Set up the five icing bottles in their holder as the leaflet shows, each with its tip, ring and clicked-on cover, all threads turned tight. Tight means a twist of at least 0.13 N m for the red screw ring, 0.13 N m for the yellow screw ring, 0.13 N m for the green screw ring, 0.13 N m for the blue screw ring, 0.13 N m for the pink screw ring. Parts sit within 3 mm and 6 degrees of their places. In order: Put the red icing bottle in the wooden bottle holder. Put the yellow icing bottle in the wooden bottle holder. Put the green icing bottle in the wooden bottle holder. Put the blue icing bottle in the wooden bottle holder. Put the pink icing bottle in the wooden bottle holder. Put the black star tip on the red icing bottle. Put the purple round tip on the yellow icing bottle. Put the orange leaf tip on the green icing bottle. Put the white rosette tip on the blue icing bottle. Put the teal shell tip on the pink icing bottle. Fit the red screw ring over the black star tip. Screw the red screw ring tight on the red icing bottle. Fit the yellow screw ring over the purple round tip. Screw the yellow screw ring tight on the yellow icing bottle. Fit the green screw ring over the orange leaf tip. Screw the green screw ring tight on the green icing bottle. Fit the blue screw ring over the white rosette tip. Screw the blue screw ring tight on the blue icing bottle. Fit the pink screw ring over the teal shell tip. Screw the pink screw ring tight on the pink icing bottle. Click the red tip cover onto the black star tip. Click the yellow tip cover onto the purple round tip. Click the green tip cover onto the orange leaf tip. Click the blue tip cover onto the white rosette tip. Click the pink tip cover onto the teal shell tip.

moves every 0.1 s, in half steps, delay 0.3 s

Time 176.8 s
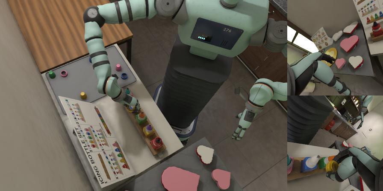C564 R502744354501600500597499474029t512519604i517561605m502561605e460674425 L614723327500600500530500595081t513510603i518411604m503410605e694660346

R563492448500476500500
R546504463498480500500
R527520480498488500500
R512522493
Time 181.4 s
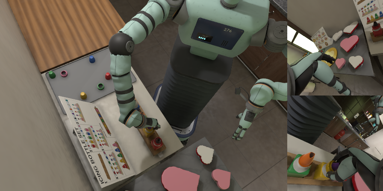C564 R524756335501600500600499504029t512518604i518560605m503561605e490658378 L615723327500600500530500595081t513510603i518411604m503410605e694660346

R500498502500596500500
R500500502500596500500
R502500502500596500500
R500500502498596500500
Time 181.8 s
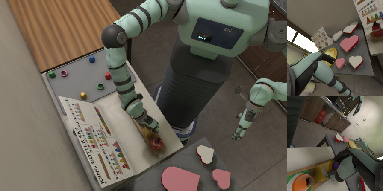C564 R524756335500600500584500445029t512518604i518560605m503561605e484655384 L615723327500600500530500595081t513510603i518411604m503410605e694660346

R500500502498596500500e485552513
R500500502498596500500
R500500500498596500500e523540475
R500500500498596500500
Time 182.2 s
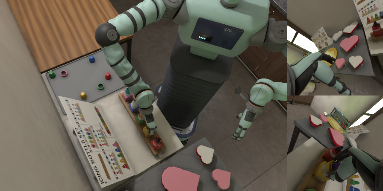C564 R524756335499600500526500403029t512518604i518560605m503561605e477660391 L615723327500600500530500595081t513510603i518411604m503410605e694660346

R502500500498596500500e549530455
R500500500500596500500
R500500502500584502500
R500500502500554502500
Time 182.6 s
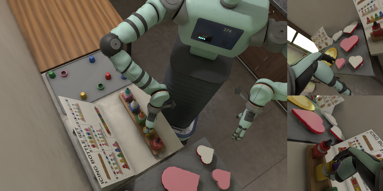C564 R524756335500600500454500411029t512518604i518560605m503561605e480669387 L615723327500600500530500595081t513510603i518411604m503410605e694660346

R500498502498530500500
R500498502498522500500
R500500502500520500500e504532502
R516502501500516498500e490596529
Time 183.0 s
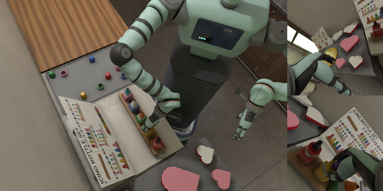C564 R524756334499600500416500445029t512518604i518560605m503561605e490672379 L615723327500600500530500595081t513510603i518411604m503410605e694660346

R512500499498516498500e488674569
R500498500498520500500e518704591
R488500505498522500500e553680587
R490502507498522500500e574634570
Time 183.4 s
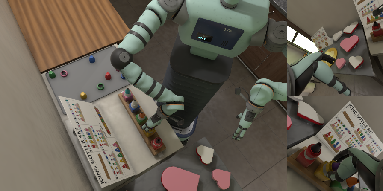C564 R526756334500600500410500457030t512518604i518560605m503561604e490681380 L615723327500600500530500595081t513510603i518411604m503410605e694660346

R492502506500518502500e565582542
R496500506500510502500e533534518
hold
hold
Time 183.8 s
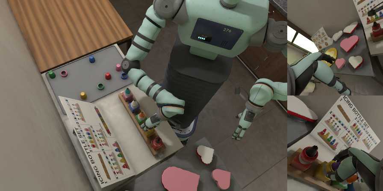C564 R524756334500600500404500471030t512518604i518560605m503561604e499718398 L614723327500600500530500595081t513510603i518411604m503410605e694660346

hold
Rt502515497i499490498m501494499
Rt499500500i500499500m500500501
Rt500499500i500501500m500501500
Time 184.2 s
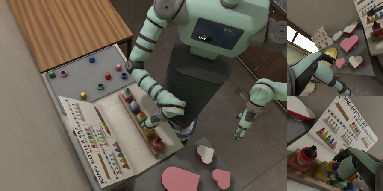C564 R524756334499600501404500474030t512518604i518560605m503561604e503723400 L615723327500600500530500595081t513510603i518411604m503410605e694660346

Rt500499500i500501500m500502500
Rt500499500i500502500
Rt500498500i500502500m500503500
Rt500492500i500507500m500507500
Rt500494500i500508500m500506500
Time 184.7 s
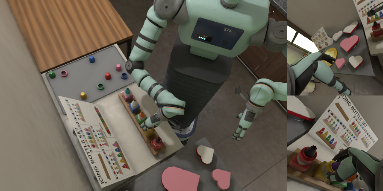C564 R524756334499600500404499474034t512516604i518562605m503563605e503723400 L615723327500600500530500595081t513510603i518411604m503410605e694660346

Rt501497500i500504500m500502500
Ri500499500
R498496502500478500500i500498500
R498496502500438500500
